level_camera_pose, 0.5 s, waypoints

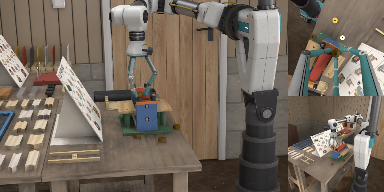R -31 426 1785, 0 100 0, -100 0 -9, 33, tips 0 -24 199, 20 11 200, -20 11 200. Base. Camera 588, -1 24 97, 100 2 0
R492607696500600500400500491033t500500500i500500500m500500500 B500500500

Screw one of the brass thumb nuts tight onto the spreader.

R492606696500600500443500418022t500505500i495497500m505497500
